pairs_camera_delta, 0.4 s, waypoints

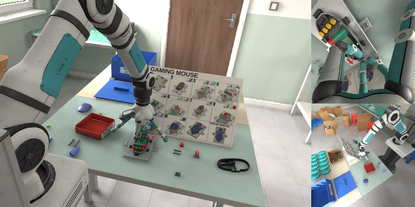R -63 126 1032, -7 86 50, 20 -48 86, 18, tips 0 -17 132, 113 -37 129, 10 14 133, -10 14 133, -113 -37 129. Base. Camera 659, 7 -86 -50

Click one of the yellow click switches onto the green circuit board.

position x=+0 y=-9 z=-4 rotation rx=+0.1 ry=+0.0 rz=+0.0 grip=+1 thumb thumb_x=+0 thumb_y=-1 thumb_z=+1 index index_x=+0 index_y=+1 index_z=+0 middle middle_x=+0 middle_y=+0 middle_z=+0 ring ring_x=+0 ring_y=+0 ring_z=+0 little little_x=+0 little_y=+0 little_z=+0 | base forward=+0 left=+0 turn_left=+0.0
